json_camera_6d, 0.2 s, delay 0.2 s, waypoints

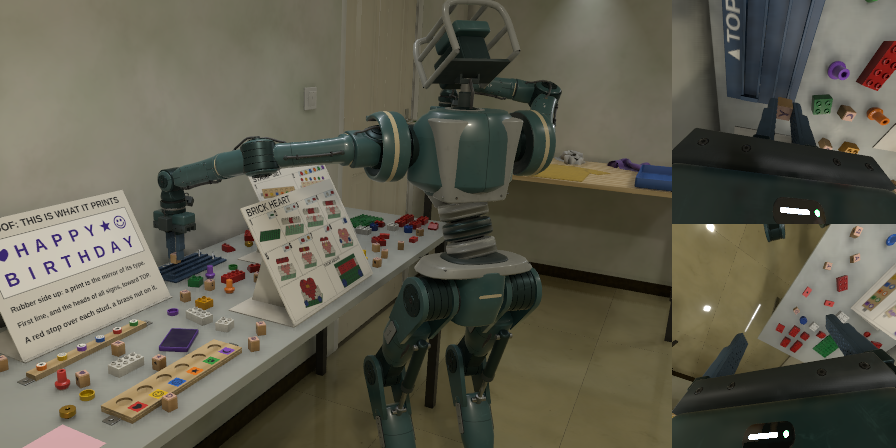R 357 -259 2077, -2 96 27, -95 6 -30, 110. L -439 84 1754, -2 97 26, 88 14 -46, 19. Base. Camera 633, 2 -96 -27
{"right": {"position": [0.357, -0.259, 2.077], "rotation": [0.308, 0.262, -0.915, -0.951, 0.062, -0.303], "gripper": 0.110}, "left": {"position": [-0.439, 0.084, 1.754], "rotation": [0.482, -0.218, 0.849, 0.876, 0.140, -0.462], "gripper": 0.019}, "base": [0.000, 0.000, 0.000]}

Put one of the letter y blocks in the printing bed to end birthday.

{"right": {"position": [0.357, -0.259, 2.077], "rotation": [0.308, 0.262, -0.915, -0.951, 0.062, -0.303], "gripper": 0.110}, "left": {"position": [-0.443, 0.108, 1.763], "rotation": [0.482, -0.215, 0.850, 0.876, 0.139, -0.461], "gripper": 0.011}, "base": [-0.001, 0.000, 0.000]}
